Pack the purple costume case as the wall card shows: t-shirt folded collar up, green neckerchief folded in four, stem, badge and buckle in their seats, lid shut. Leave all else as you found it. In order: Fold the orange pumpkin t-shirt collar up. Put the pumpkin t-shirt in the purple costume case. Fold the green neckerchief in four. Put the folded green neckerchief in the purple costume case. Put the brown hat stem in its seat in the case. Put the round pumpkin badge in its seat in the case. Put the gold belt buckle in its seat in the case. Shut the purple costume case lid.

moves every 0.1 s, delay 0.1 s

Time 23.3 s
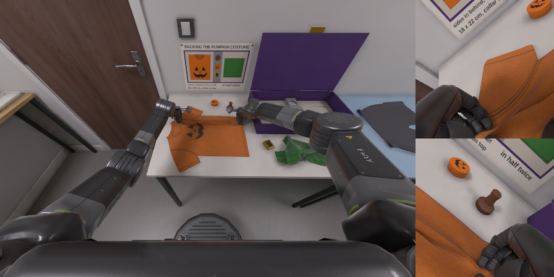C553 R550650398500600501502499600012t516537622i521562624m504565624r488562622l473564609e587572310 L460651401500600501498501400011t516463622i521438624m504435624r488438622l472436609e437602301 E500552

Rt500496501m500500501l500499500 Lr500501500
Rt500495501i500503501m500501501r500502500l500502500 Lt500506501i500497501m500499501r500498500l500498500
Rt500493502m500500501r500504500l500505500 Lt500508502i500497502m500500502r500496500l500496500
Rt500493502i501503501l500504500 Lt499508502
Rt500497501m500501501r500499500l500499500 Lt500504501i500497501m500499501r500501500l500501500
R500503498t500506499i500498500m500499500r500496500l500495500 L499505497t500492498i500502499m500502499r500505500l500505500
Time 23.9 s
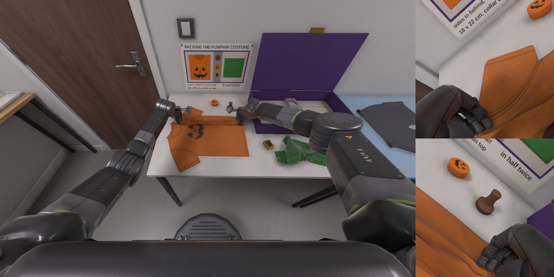C553 R550650398500600501502499600018t515532624i521564625m504565625r488565622l472567609e587572310 L460650401500600501498501400017t515469624i521437625m504435625r488435622l473433609e437602301 E500552

Rt501514496i500493498m500497499l500496500 Lt501484496i500507498m500504499l500505500
Rt502518494i500491498m500496499 L499504498t502483495i500508498m500504499
Rt502521491i499489496m500494498r500498500l500499500 Lt502481492i500510497m500505498
Rt502515494l500498500 Lt502486494m500504499r500502500l500502500
Rt503521489i499486495m500494498r500498500 Lt502484493i499510497m500505499
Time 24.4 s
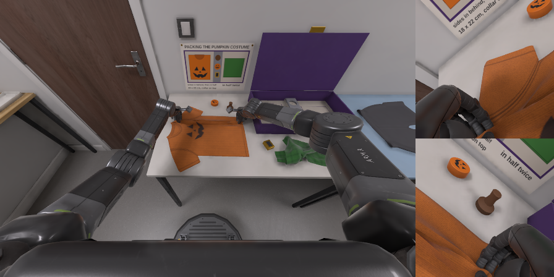C553 R550650398500600501502499600002t516544621i521560624m504561624r488560622l472562609e587572310 L460651401500600501498501400001t516456621i521442624m504440623r488440622l473438609e437602301 E500552

Rm500494498l500498500 L499504497r500502500l500502500
Rt504527484i500481492m501491497r500498500 Lt503477488i499515495m500507498r500502500l500502500
Rt504527484 Lr500502500l500502500
Rt505529482i499479491m501490496l500499500 Lt504473484i499519492m501509496r500502500l500502500
R500503499t504529482i498478491m500489496r500499500l500498500 Lr500502500l500502500
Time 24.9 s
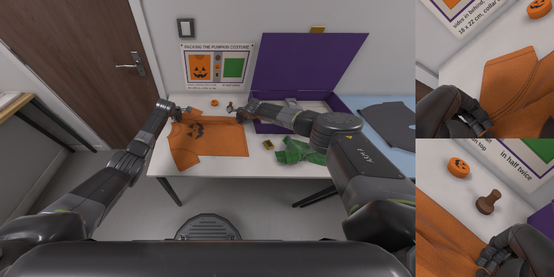C553 R551650398500600501502499600000t517545620i522560624m504561624r488558622l472560609e587572310 L460650401500600501498501400000t516456621i521441624m504441624r488443622l472441609e437602301 E500552

Rt504530482 Lt505469481i500521491m500510496
Rm500490496r500498500 L498504498499499500500t506468480i501522490m500510496
Rm501490496r500497500l501498500 Li502523490
Ri490483492 Lt505467480m501511496r500501500l500501500
Rt504524484l500498500 Lt504467479
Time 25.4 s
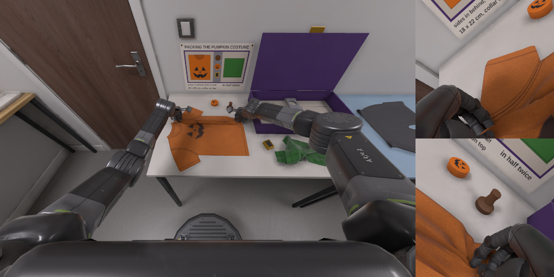C553 R551650398500600501502499600000t517552618i529555624m504558624r488555622l472557609e587572310 L460650401500600501499501400000t517455621i521441625m504442624r488445622l472443609e437602301 E500552

Ri492480492 Li500524489r500501500l500501500
Rt506523485i497478490m501488495 Lm501511495r500501500l500501500
R501503498t506524485i496478490r500499500
Ri495478489m500487494l500499500
Rt506524484
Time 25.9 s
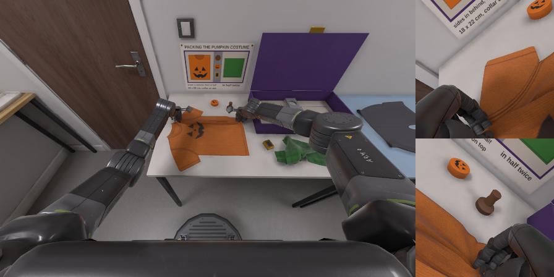C553 R550650398500600501502499600000t515554618i524557625m503559625r488553622l472555609e587572310 L461650401500600501498501400000t516455621i519441625m505443624r488447622l472445609e437602301 E500552

Rt506524484i495477489r500499500
hold
Lt505467479
R502502498499500499500t507525484l500499500
R502500497 L498501497
R502496496i497476488m503486494 L497498495i500525489
R502491494r500499500 L497493493
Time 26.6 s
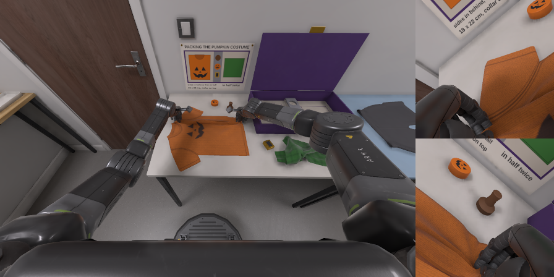C553 R550650397500600500502500600000t514554618i522558626m502560625r488553622l472554609e587571309 L460650400500600500499500400000t516454621i520441625m505443625r488447622l472445609e436602300 E500552

R502486491 L498487491t505467479r500501500
R501483489 L499482489t504467479m500511495l500501500
R501481489499500500500 L499481488i496526488m500510495r500501500
R500481488 L498482488499501500500r500501500l500501500
R500482488 L498483488i496527488l500501500
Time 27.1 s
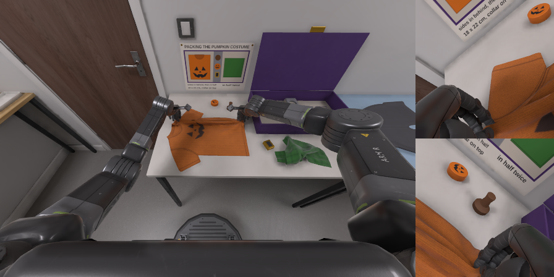C553 R551642392500600499502501600000t514554618i523558626m504560626r488552622l472554609e594566308 L460643395500600500498500400000t517451620i522440626m504446624r488448622l472446609e432605297 E500552

R500483487 L499482487
R500483486 L499483486
R500483485 L499483485
R500483485 L499484485t504469479r500501500
R500484485 L500484485
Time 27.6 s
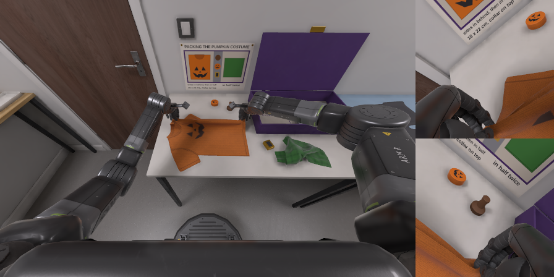C553 R551635386500600499502501600000t514554618i523558626m504560626r488552622l472554609e600561305 L459635389500600499498499400000t517451621i522440626m504446624r488448622l472446609e429607294 E500552

R499484485 L499484485
R500484484 L499485484
R500484484 L499485484
R500483484 L500484484
R499484484 L500484485
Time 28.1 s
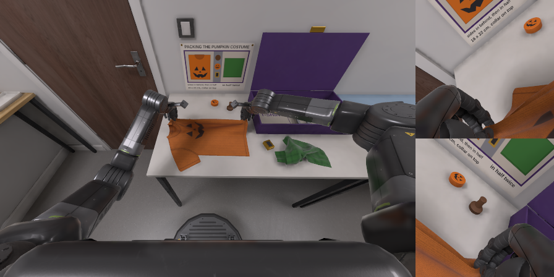C553 R551627379500600499502501600000t514554618i523558626m504560626r488552622l472554609e606557301 L459628381500600499498499400000t517451621i522440626m504446624r488449622l472446609e426609292 E500552

R499485485 L499484485
R500484485 L499485485
R500484485 L500484485
R500484484 L500484484
R500485485 L500484484
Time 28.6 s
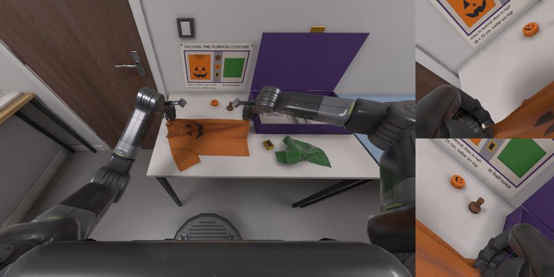C553 R551620372500600499502501600000t514554618i523558626m504560626r488552622l472554609e610554298 L459621374500600499498499400000t517451620i522440626m504446624r488449622l472446609e424609290 E500552

R499485485 L499485484
R499486486 L499486486
R499487487 L499488487
R500489489 L500490489
R500492491 L500492491
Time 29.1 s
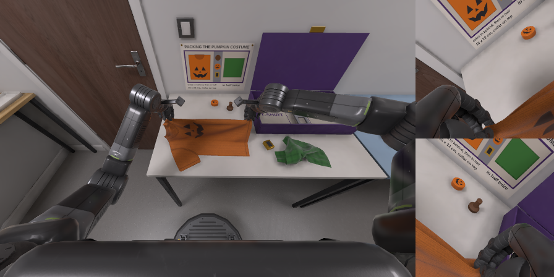C553 R550614366500600499502501600000t514554618i523558626m504560626r488552622l472554609e614551296 L459615368500600499498499400000t517451620i522440626m504446624r488449622l472446609e422610289 E500552

R500495494
L499497497
hold
hold
hold
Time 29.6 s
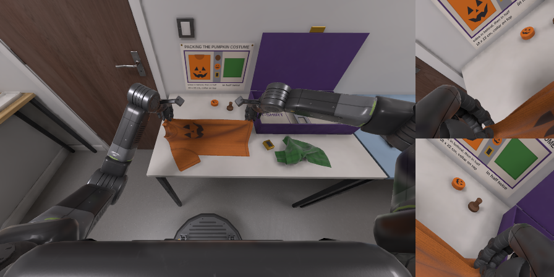C553 R551613364500600499502501600000t514554618i523558626m504560626r488552622l472554609e614551295 L459613367500600499498499400000t517451620i522440626m504446624r488449622l472446609e422609289 E500552

R499498499
hold
hold
hold
hold
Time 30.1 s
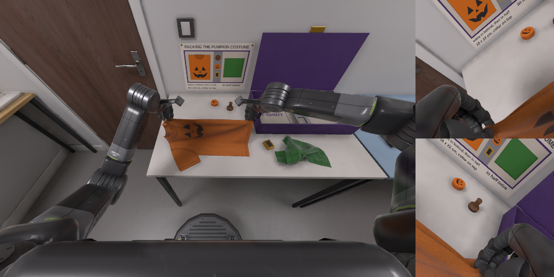C553 R550613364500600499502501600000t514554618i523558626m504560626r488552622l472554609e614551295 L459613367500600499498499400000t517451620i522440626m504446624r488449622l472446609e422609289 E500552

hold
R500499499
R500500500 L500500500
R500502501 L500502501
R499505503 L500505503501499500500
R499508504501500500500 L500507505
R498510506 L500509506
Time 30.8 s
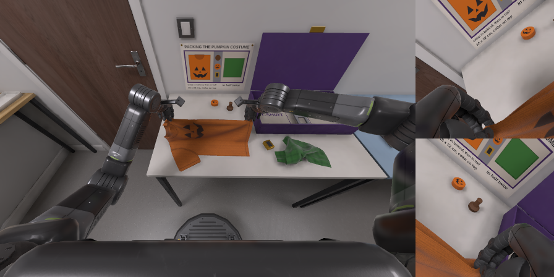C553 R550615366500600499502501600000t514554618i523558626m504560626r488552622l472554609e613552296 L459615368500600500499500400000t517451620i522440626m504446624r488449622l472446609e423610289 E500552

R499511507501499500500 L500510508
R499511508 L500511508
R500511509 L499511509
R499512509 L499511509
R500511510 L499511510
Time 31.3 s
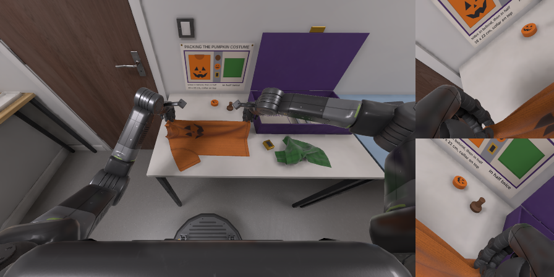C553 R550621370500600500501500600000t514554618i523558626m504560626r488552622l472554609e611555298 L459621373500600500499500400000t517451620i522440626m504446624r488449622l472446609e424610289 E500552

R500511510 L500511511
R500510510 L499511511
R499510510 L499510511
R500510511 L499510510
R500510511 L500510510
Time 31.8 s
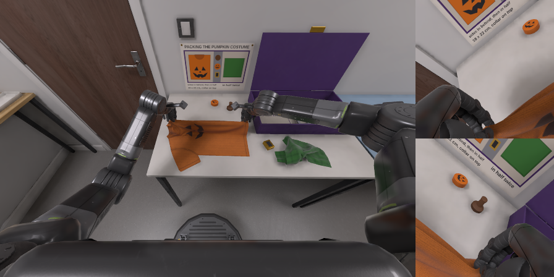C553 R550627376500600500501500600000t514554618i523558626m504560626r488552622l472554609e608558300 L459627378500600500499500400000t517451620i522440626m504446624r488449622l472446609e425610290 E500552

R500510511 L500510511
R500509511 L499510511
R499509512 L499510511
R500509511 L500510511
R500510511 L500509511
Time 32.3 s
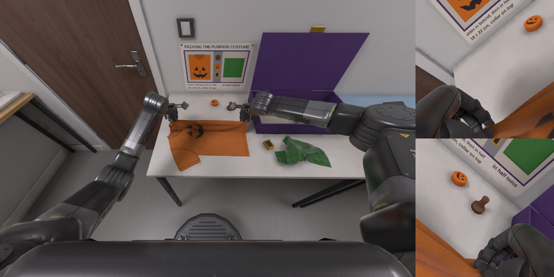C553 R550632382500600500501500600000t514554618i523558626m504560626r488552622l472554609e603561303 L459633384500600500499500400000t517451621i522440626m504446624r488449622l472446609e428609292 E500552

R500510511 L500510511
R500510511 L499510511
R499510511 L499510511
R500510511 L499510512
R499510511 L500510512
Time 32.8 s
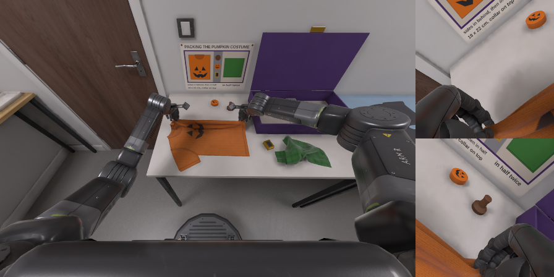C553 R550638388500600499501501600000t514554618i523558625m504560626r488552622l472554609e599564305 L459638390500600500499500400000t517451621i522440626m504446624r488449622l472446609e430607295 E500552

R500509512 L500510511
R500509512 L500509511
R500509512 L499509511
R499508512 L499508512
R500507512 L500507513
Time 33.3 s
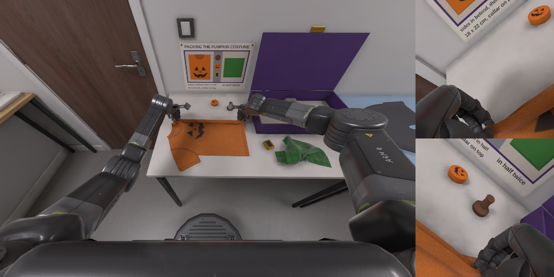C553 R551643394500600499501501600000t514554618i523558625m504560626r488552622l472554609e592567308 L459643396500600500499500400000t517451621i522440626m504446624r488449622l472446609e434604298 E500552

R500506513 L500507513
R500506513 L499505513
R500505513 L499505513
R500504512 L500504513
R500503511 L500503511
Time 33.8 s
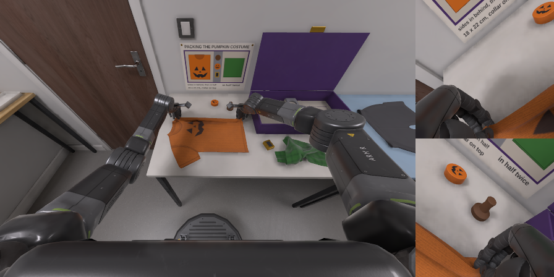C553 R551646401500600499501501600000t514554618i523558625m504560626r488552622l472554609e585570310 L459647403500600500499500400000t517451621i522440626m504446624r488449622l472446609e438598303 E500552

R499502509 L500502509
R500501506 L499500506
hold
hold
R500498499501500500500
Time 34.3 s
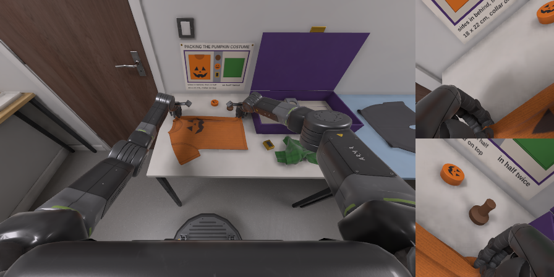C553 R551647404500600500501500600000t514554618i523558625m504560626r488552622l472554609e581572311 L460648406500600500499500400000t517451621i522440626m504446624r488449622l472446609e440595306 E500552

hold
hold
L500499500
R500499500t505518489i497480491m501487495r499501500l500501500 Lt503475485i497523490m500507497r500498500l500499500
R500499501t502501499i497490496m500493497r499505500l500504500 L500499501t500493497i498512496m500501500r500495500l500496500
R499499502t500484505i495499499m500498499r500507500l500506500 L500499501t497511503i496503499m500496501r500493500l501494500
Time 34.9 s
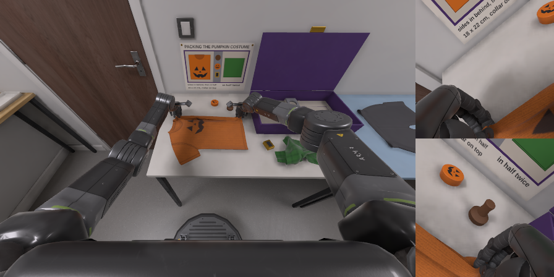C553 R551647404500600500501500600000t516554619i528556625m504559626r487552622l472554609e581572311 L460648407500600500499500400000t519450620i528442626m504447624r488448622l472446609e440595306 E500552

R499499502t499477506i494506500m500503499r500509500l501507500 L500499502t496519504i494496499m500491501r500491500l500494500
R500499502t501479506i497502500m501500499r500504500l501504500 L500498503501500500500t498517504i497501499m500495501r500497500
R500498502t501484502i499507500m500506500r500506500l500507500 L500498503t499514502i498494500m500493501r500494500l500493500
R500498502500501500500t500496500i500503500m500502500r500502500l500504500 L500498502t500504500i499497500m500497500r500497500l500495500
R499498502t500495499i500507500m500507500r500507500l500508500 L500498502t500506500i500492500m500493500r500491500l500491500
